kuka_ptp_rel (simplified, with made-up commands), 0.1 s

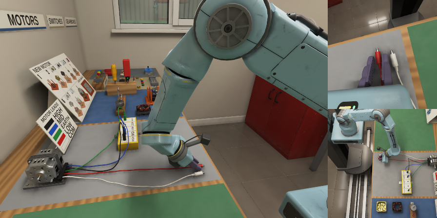R joints 22 55 -15 105 -31 69 -42, 351 -269 815, -69 2 -73, 3 100 0, 18. Torso joints 524. Camera 537 133 1231, -16 -88 -44, -98 18 1

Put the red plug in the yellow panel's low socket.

GRIP(0.0)
